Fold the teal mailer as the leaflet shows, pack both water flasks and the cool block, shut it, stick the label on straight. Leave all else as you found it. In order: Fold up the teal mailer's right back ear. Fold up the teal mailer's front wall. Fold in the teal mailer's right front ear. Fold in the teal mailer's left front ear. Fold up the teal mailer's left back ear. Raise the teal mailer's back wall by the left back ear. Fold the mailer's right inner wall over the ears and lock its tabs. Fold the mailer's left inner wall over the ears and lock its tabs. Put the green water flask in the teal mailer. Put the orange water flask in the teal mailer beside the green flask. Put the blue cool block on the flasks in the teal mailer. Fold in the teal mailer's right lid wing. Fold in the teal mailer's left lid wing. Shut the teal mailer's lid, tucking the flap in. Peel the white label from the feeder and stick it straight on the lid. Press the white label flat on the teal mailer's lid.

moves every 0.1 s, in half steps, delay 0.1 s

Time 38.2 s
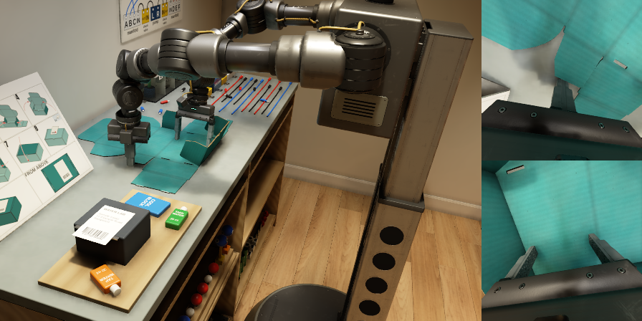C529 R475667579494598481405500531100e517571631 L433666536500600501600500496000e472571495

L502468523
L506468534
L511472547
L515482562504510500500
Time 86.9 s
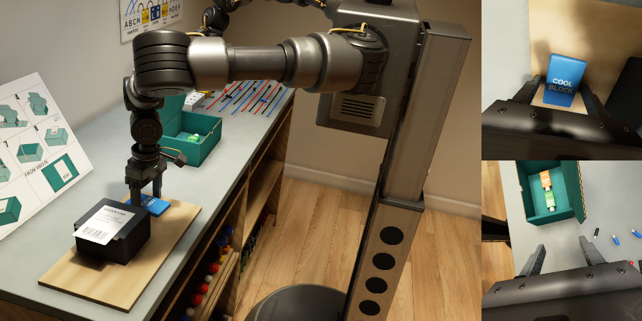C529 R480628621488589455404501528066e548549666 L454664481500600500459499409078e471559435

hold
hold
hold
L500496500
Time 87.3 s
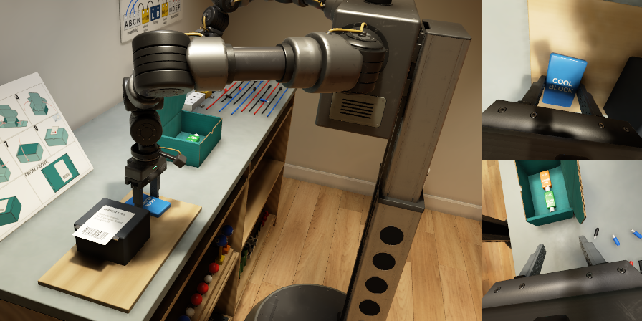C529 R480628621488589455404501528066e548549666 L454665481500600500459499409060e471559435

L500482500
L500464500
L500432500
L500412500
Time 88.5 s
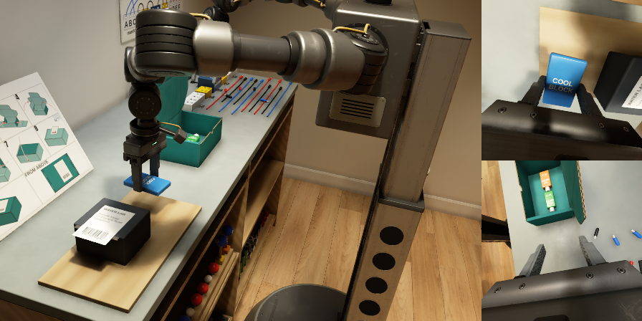C529 R480628621488589455404501528066e548549666 L454649482500600499461499408060e473550432

L514472569500452500500e486486553
L513472570500452500500e487490551
L514474569500452500500e488492554
L515478567500452500500e489490555
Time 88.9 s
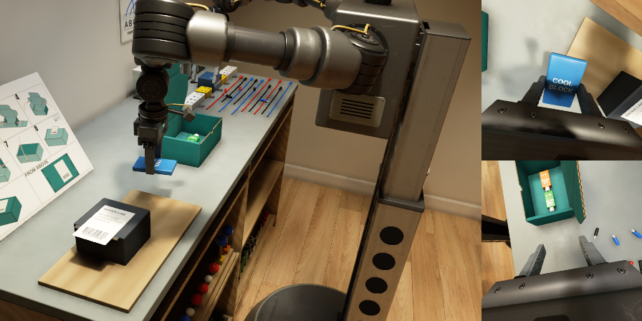C529 R480628621488589455404501528066e548550666 L457643496500600500495500400060e470547442

L512484559500452500500
L509490551500450500500
L507496545500450500500
L505498545502452501500
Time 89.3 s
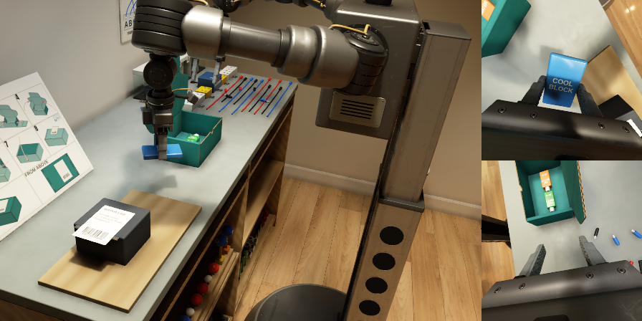C529 R480628621488589455404501528066e548550666 L459640507500600499526499403060e468546453

L507498545500452500500
L507498545500450500500e498494546
L507498545500450500500e501484549
L505498545500452500500e501492545
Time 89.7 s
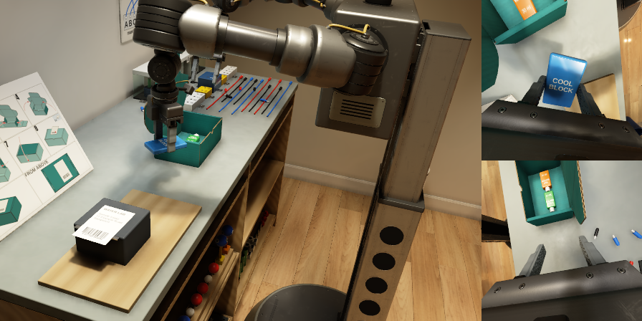C529 R480628621488589455404501528066e548550666 L460640517500600500559500419060e467547462

L507500545500452500500e501504545
L507500545502452501500
L507498545502452501500e503504541
L506498547500452500500e506492552
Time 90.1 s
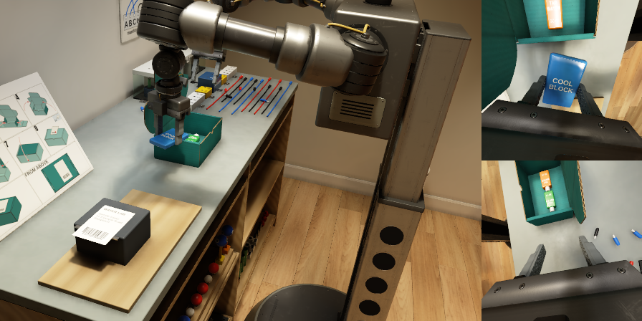C529 R480628621488589455404501528066e548550666 L462640528500600500586500449060e467547471

L512500559500462500500e510490562
L518500575500476500500
L523502591500488500500
L527502601
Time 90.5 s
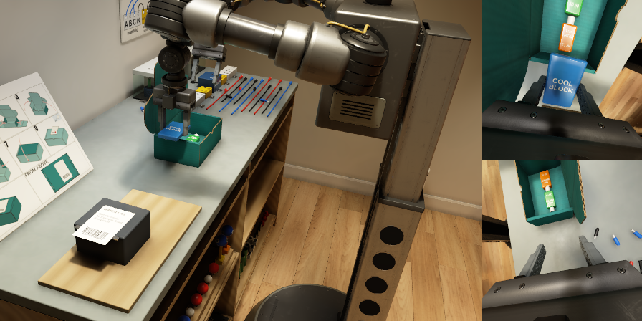C529 R480628621488589455404501528066e548550666 L465640542500600499596499471060e469546484

L531504603
L530510600502500501500
L524532585
L518556564
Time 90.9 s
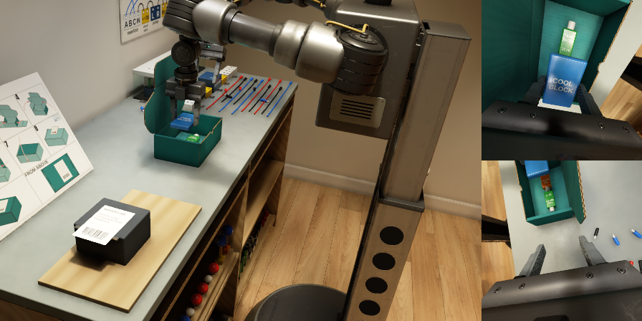C529 R480628621488589455404501528066e548550666 L471642563500600500596500472060e475550505

L510582536e521554545
L501588512e511562523
L498566499e503552508
L498538495500500500510
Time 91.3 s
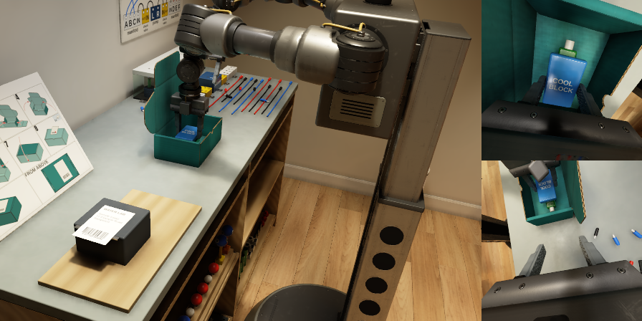C529 R480628621488589455404501528066e548550666 L472659570501600500596499472060e480561515

L500516496
hold
hold
L500500500
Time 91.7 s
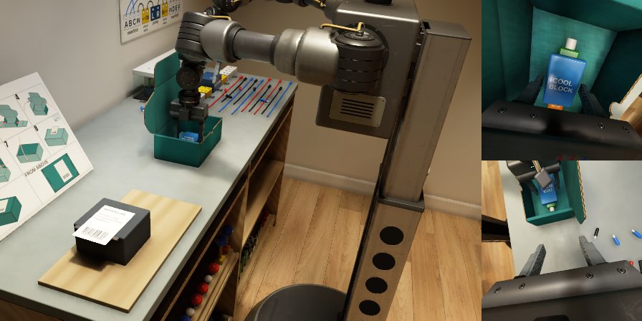C529 R480628621488589455404501528066e548549666 L472662570500600500596499472070e481565516

hold
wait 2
R470506512484500506500 L498454495
R440514524469500510500 L497410488502500501461
R425518531464500511500 L499400479504500500500
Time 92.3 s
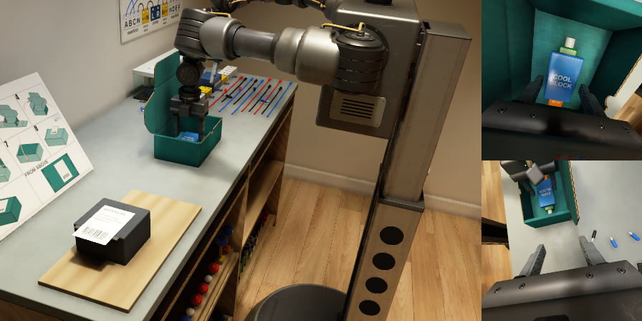C529 R476629622486585449404501528066e548551666 L472655569500600500596500472070e480563515

R424518530463502513500 L502416472511500496500
R426516520463502513500 L506442459521500492500
R432514503465502512500 L511466448532500489500
R445510463476500509500 L513484440535500488500
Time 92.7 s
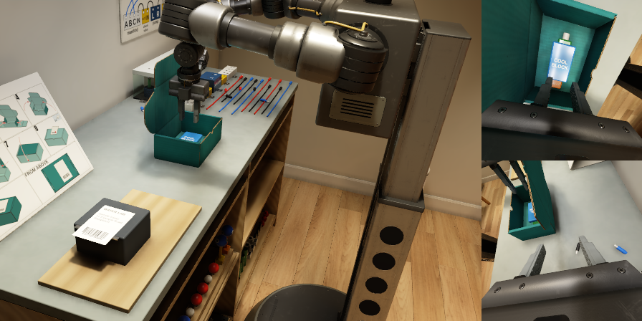C529 R461633628479566428404500528066e539562660 L473640563503599511596500472030e473552500

R457508431487500505500 L514494434537500487500e465528340
R477504445 L515510423537500487500
R494502480 L513524417536500489500
R500498500499502502500 L507530444523500493500
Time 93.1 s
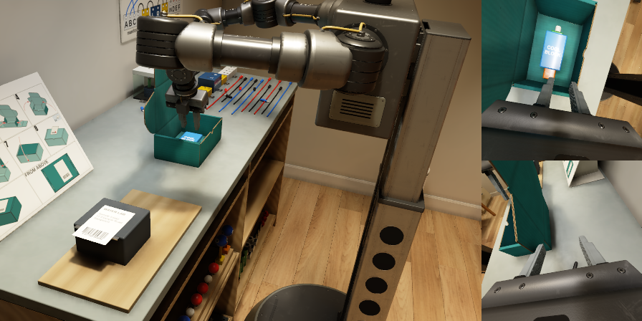C529 R453634618478559422404500528066e532570653 L476641548511592537596500472031e466558468

L503530479
L502524501501500498500
L500518504
L499514502
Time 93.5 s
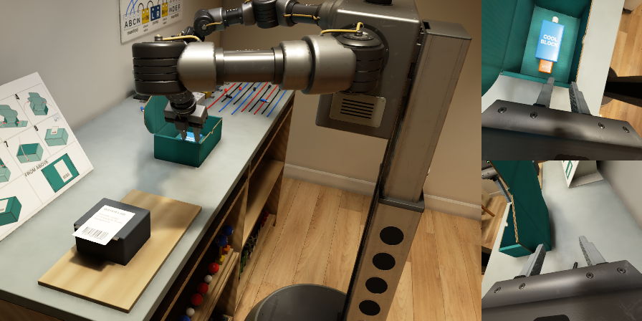C529 R453634618477558422404500529066e532570653 L476646543513589544596500472031e467566454

L499512497
L500508496
L501510498
L500510500
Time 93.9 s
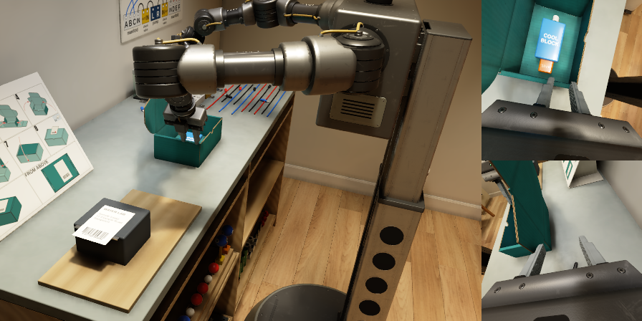C529 R453634618477559422404500529066e532570653 L476648543513589544596500472030e467568454

hold
hold
hold
hold
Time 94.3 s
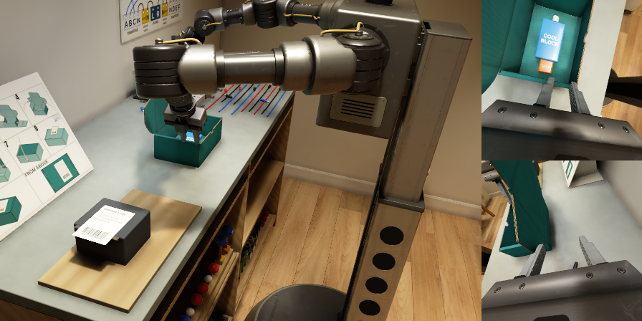C529 R453634618477559422404500529066e532570653 L476648543513589544596500472030e467568454

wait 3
R497502501
R496502500
hold
hold
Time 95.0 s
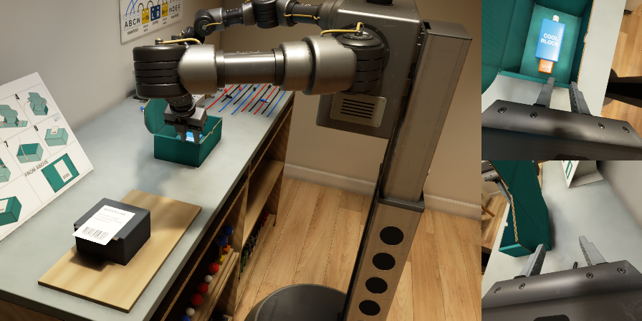C529 R453634618477558422404500529066e532570653 L476648543513589544596500472030e467568454

hold
R513502495
R529502490499498497500
R540502486498498499500
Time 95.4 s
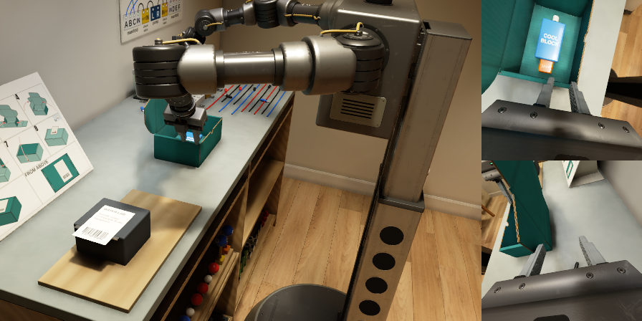C529 R455634617477559422404500529066e533570654 L476648543513589544596500472030e467568454

R542500478497498501500
R540498466496500500500
R535498455495500502500
R527500444495500502500
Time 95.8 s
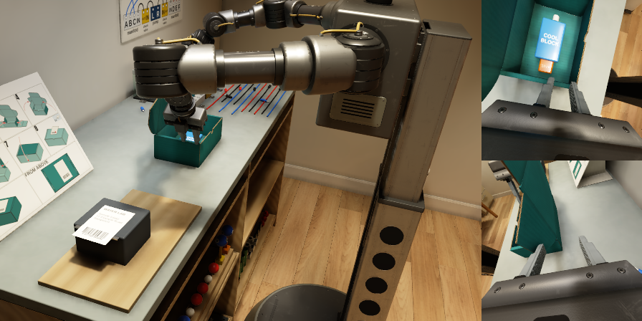C529 R463634613477557421404500528065e542572662 L476648543513589544596500472030e467568453

R516500439493500501500
R501498438
R490500442496500500500
R477500447493500501500
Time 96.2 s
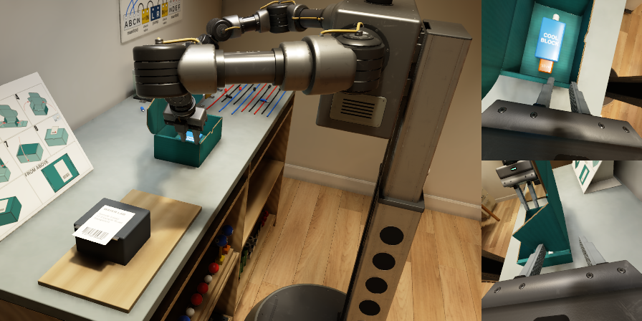C529 R466634600476554419404500528066e546577664 L476648543513589544596500472030e467568454

R469504454493500501460e470510475
R471504468497500501460
R479502483500500500460 L501510498
R490502493500500500467
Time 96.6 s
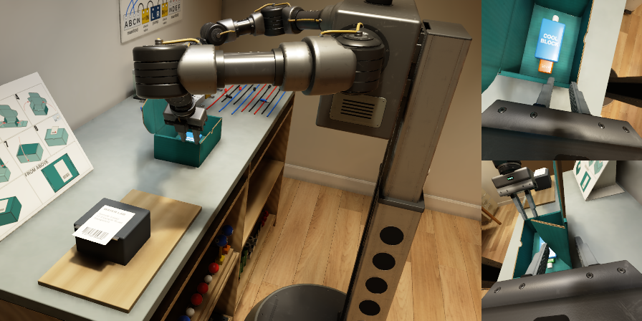C529 R462634592477551417404500527050e540579659 L476648543513589544596500472030e467568454

hold
hold
R499502502500502500492
hold
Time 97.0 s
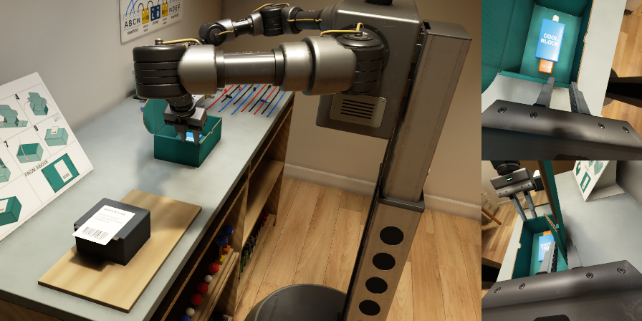C529 R460634591477551417404500527011e539579658 L476648543513589544596500472030e467568453

hold
hold
R499502502500500500512
hold
hold
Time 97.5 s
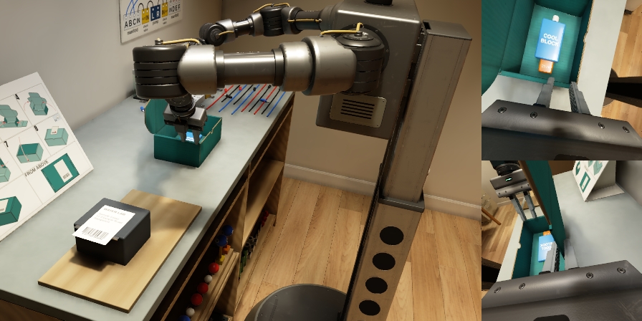C529 R461635591476551417404500528018e539579658 L476648543513589544596500472030e467568453

hold
R499498502500500500528
R507492512
R518484528
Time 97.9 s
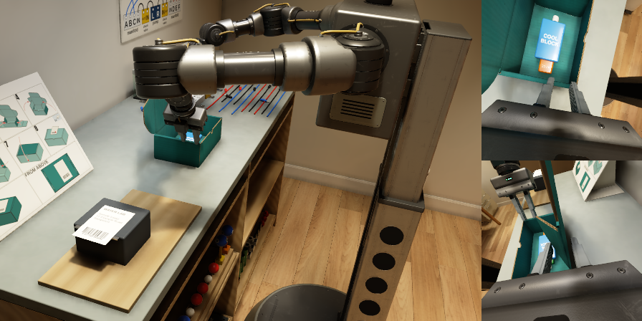C529 R461634591476551417404500528043e540579658 L476648543513589544596500472030e467568453

R531476552
R540474565503500499480
R548488547515500496500
R554506517528500491500 L498506495
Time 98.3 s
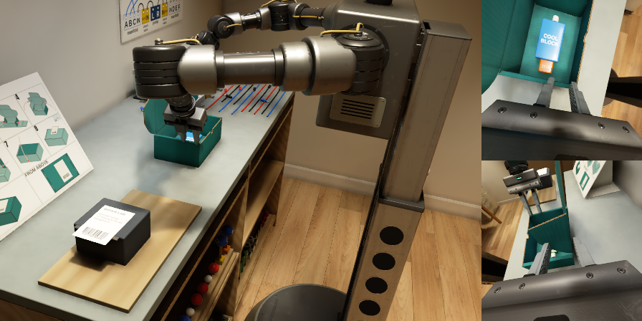C529 R468630602476553419404500528037e547575665 L476648543513589544596500472030e467568453

R555516497535500488500 L482484474508500497500
R553518492536500489500 L463458452516500494536
R554524479536498489500 L447444439521500492500e519480405
R556532467536498489500e481476489 L441450434521500492500e524484407
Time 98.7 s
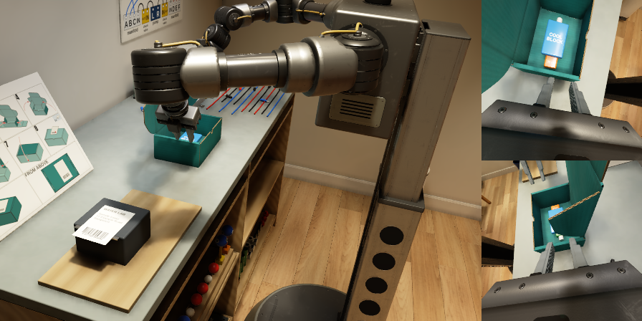C529 R479633602481573434404500528030e551568669 L471642537515585550596500472031e468567445

R556546456538500489500e465480477 L433462437523500493500e526490417
R547548452536500490500 L425470442522500495500e524500436
R529544467521500492500 L419480457520500494500e514504467
R510534489 L411486478519500493500
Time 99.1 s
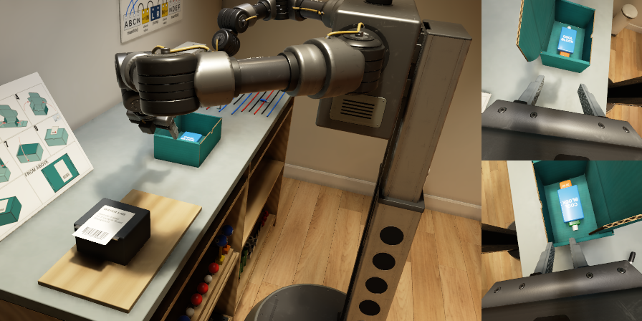C529 R490642593487588455404500528030e545565665 L456634524519575563596500472066e474565428

R502526501 L405492508518500495500
R500520504 L409500534515500496500
R501514503 L416504551515500496500
R500510500 L430506560515498496500
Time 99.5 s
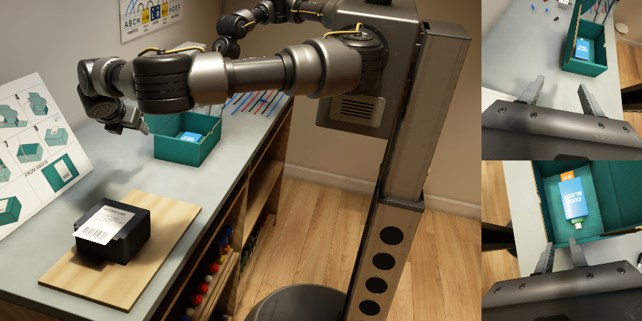C529 R491647593487589456404500528030e543568663 L437633526522566572596500471066e471567434

R501508498 L465508574512498497500
R500512500 L500508580508498497500
L511504556
L505502522
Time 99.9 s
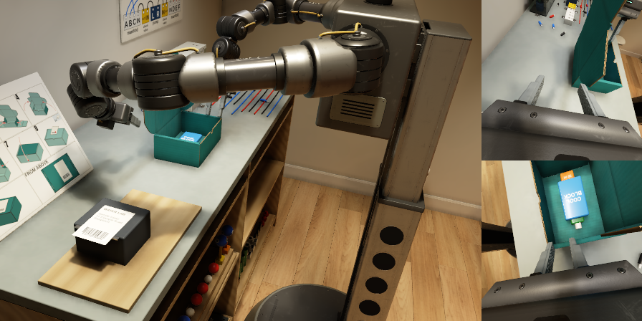C529 R491648593487589456404500528030e543568663 L431634541523559577596499472066e468572450

hold
hold
hold
hold
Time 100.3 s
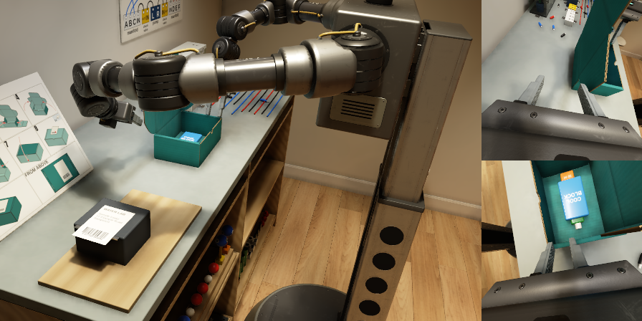C529 R491648593487589456404500528030e543568663 L431634541523559577596499472066e468573451

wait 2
L497502501
L496504500
hold
L497502501
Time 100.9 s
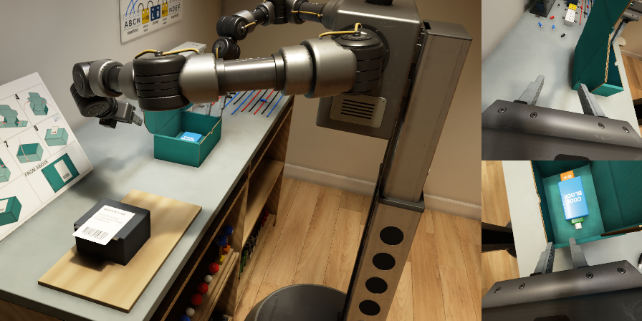C529 R491648593487589456404500528030e543568663 L431634542523559577596499472066e468573452

hold
hold
L510500498502502501500
L525500494
L537502493503500499500
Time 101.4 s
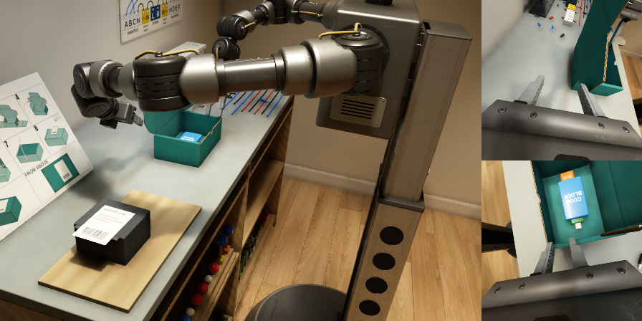C529 R491648593487589456404500528030e543568663 L432634542523559578596500472066e468573451

L544500496503500499500
L550500506505500498500e510510460
L553498519505500498500
L553500532505500498500
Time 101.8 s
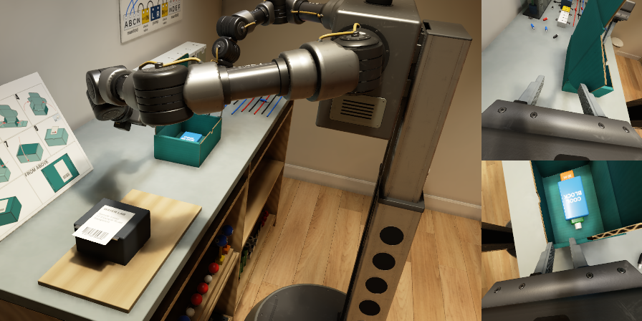C529 R491648593487589456404500528030e543568663 L442634541523556579596500472066e470575442

L546500544505500498500
L535500552505500498500
L522500557505500498500
L508502557505500498500
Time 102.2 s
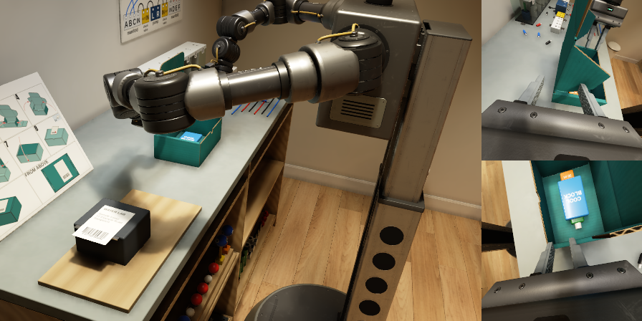C529 R491648593487589456404500528030e543568663 L451634550523554581596501472066e471579442

L498502556505500498460
L493504543504500497460
L492506525501500498460
L494506508500498500465
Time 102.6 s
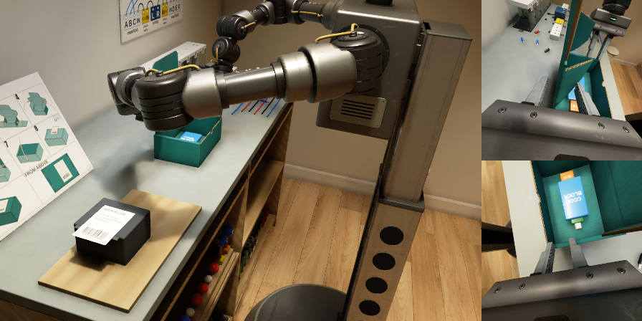C529 R491648593487589456404500528030e543568663 L452634560525551583596500471053e469582450

L496504503
hold
L497500501500500500492
hold
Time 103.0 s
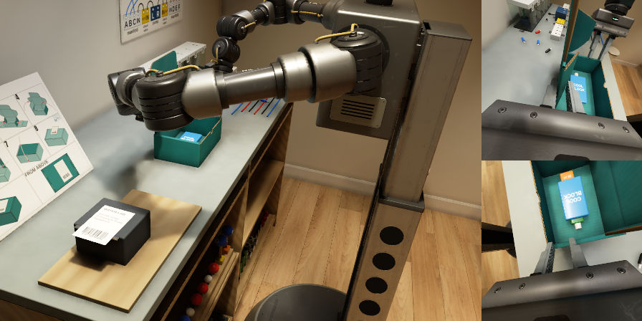C529 R491648593487589456404500528030e543568663 L451635561524551583596500472011e469582452

L498502499500500500497
hold
L496502500500498500514
hold
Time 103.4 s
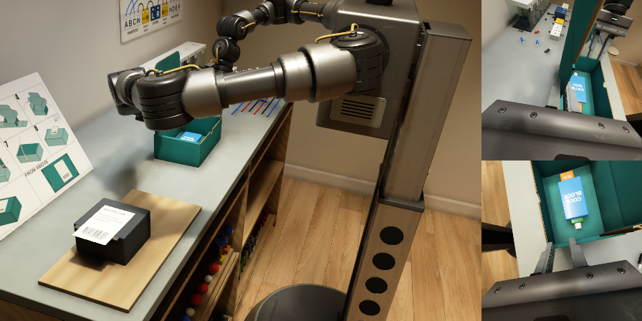C529 R491648593487589456404500528030e543568663 L451634561525551582596500471007e469582452

hold
L499500502
L498500499500500500528
L501494485
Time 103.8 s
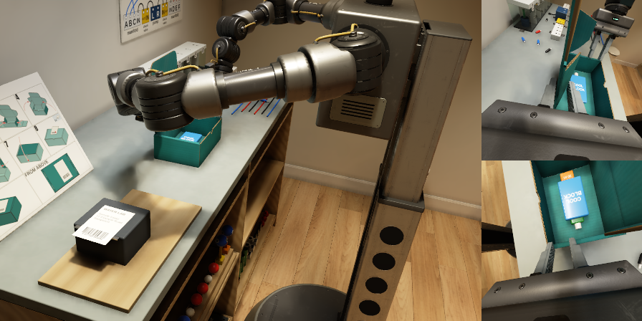C529 R491648593487589456404500528030e543568663 L451634561524551583596500472029e469582451

L500486467
L497476441
L489476426500502500460
L463504447506512496460
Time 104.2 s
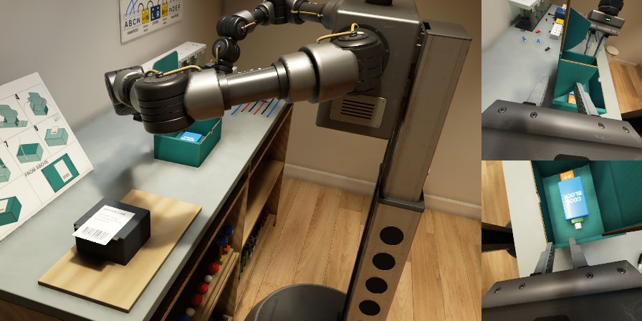C529 R491648593487589456404500528030e543568663 L451631551524551583596501472050e470580444

R501504498501500498490 L442534483512522494460
R497466496 L451554519511520496500
R492420494497500501500 L476560542505512498500
R494388490495500502500 L506558554503506499460
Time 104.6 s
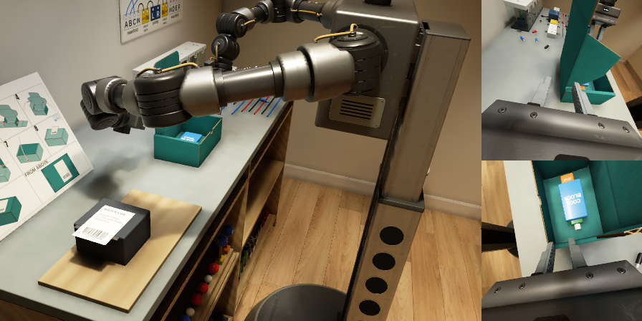C529 R490643592488589456404501528020e543567663 L441638549536544582592500460034e469581452

R495382487495498502500e504432502 L521554559502502501473
R487386481495498502500e495432491 L524556560
R473396474 L519552558
R455410463499500502500 L511536536
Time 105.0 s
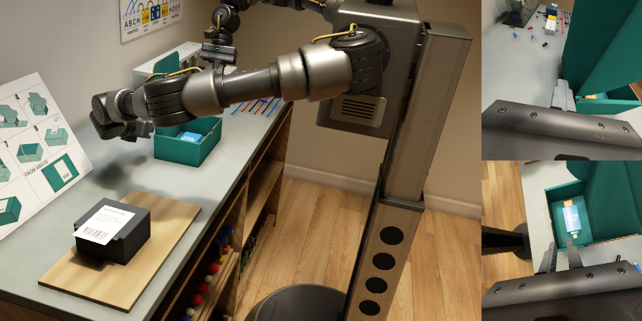C529 R488619589486587452404500528020e543554664 L445649561538543582591500458000e470588468

R441420452500500504500
R436428443 L498500499
R434428438501500503500
R431432441502500505500
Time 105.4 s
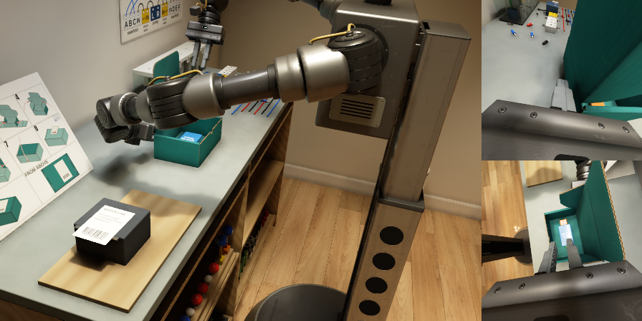C529 R475602579485587452404498528020e535543654 L446652564537544582591500458000e471591472

R426440445
R420456453501500503500e455460417
R415474460e457468413
R412496471504502502500 L501500498
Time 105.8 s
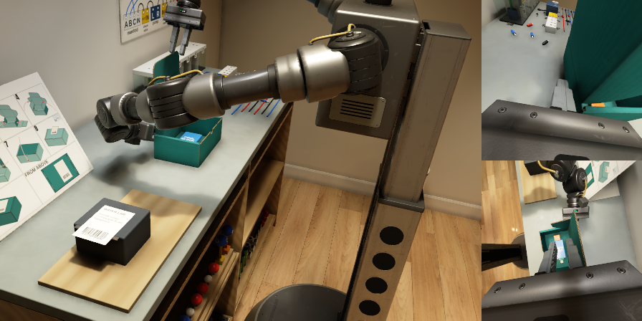C529 R462591569483587453404496527020e524534637 L446653565537544582591500458000e471591472

R418510481
R447510490
hold
hold
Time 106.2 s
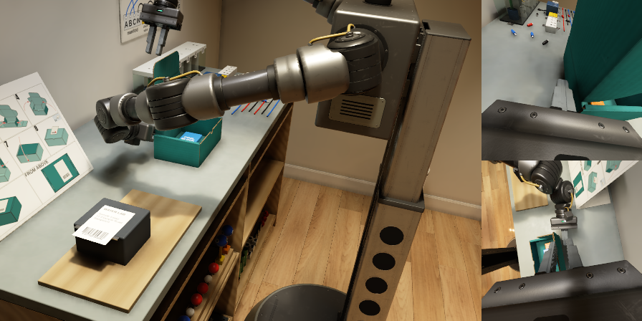C529 R445591563483587455404496528020e516532620 L446653564537544582591500458000e471591472

hold
hold
R498502499
hold
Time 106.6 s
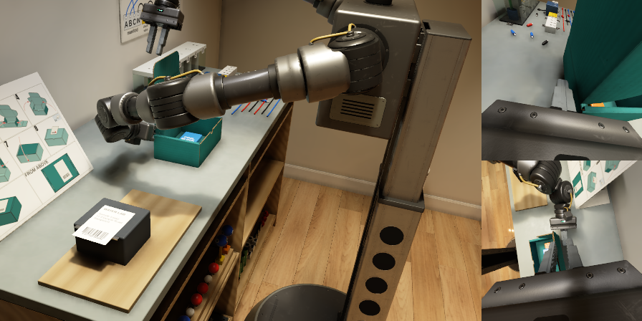C529 R446591564482587455404495528020e516532620 L446652564537544582591500458000e471591472

hold
hold
hold
R503500499 L502498501
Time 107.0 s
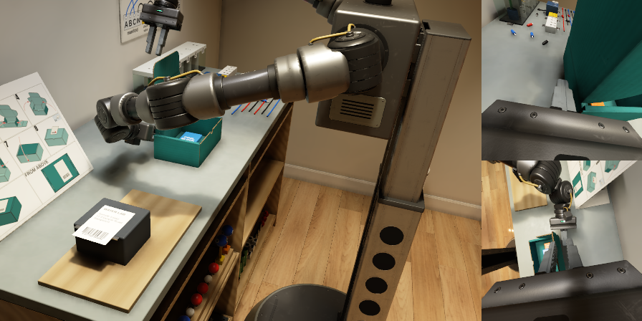C529 R446591564482587455404495528020e516532620 L446653564537544582591500458000e471591472

R503500499
hold
L503500499
hold
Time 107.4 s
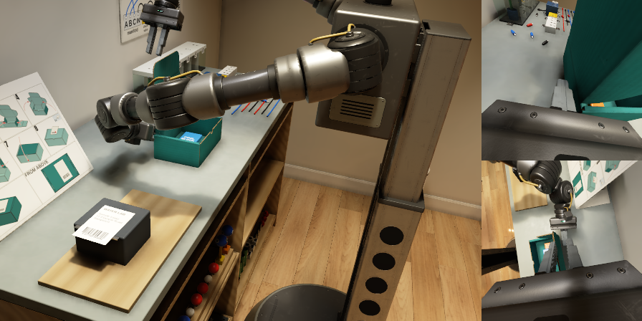C529 R446591564482587455404495528020e517532621 L446652564537544582591500458000e471591472

hold
R501510498 L505500498
R503522499 L511500496
R502522501 L513500495
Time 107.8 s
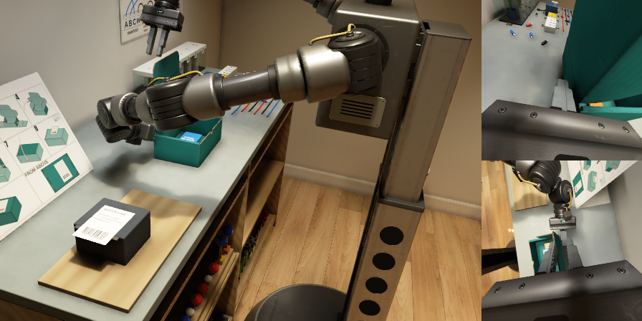C529 R446593564482587455404495528020e516532621 L447652564537544582591500458000e471591471

R504512500502500501500 L512500497
R523508493507500503500
R546510487511500505500 L503500499
R561516483514500509500
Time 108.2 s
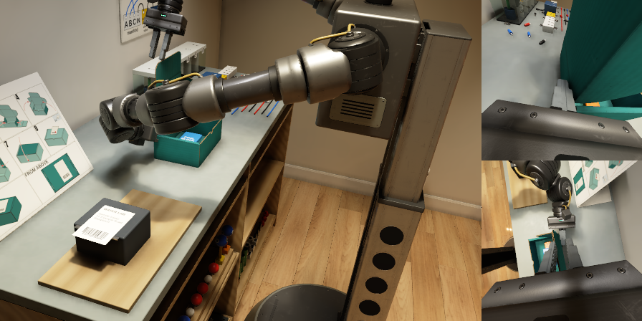C529 R449594563481588457404492528019e517534623 L449652564537544582591500459000e471592468

R569522482514502513500
R567530481517502521500
R561538483518502526500e511498519
R556548485519502525500
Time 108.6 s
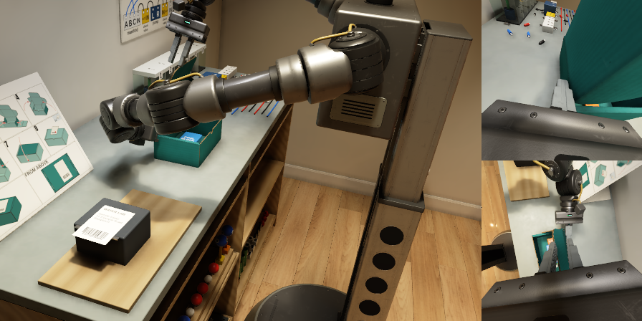C529 R464597559469589467407477528020e521533631 L449652563537544582591501458000e471592468

R554558484518502522500
R549568486515502520500
R542574487511502514500
R534582489
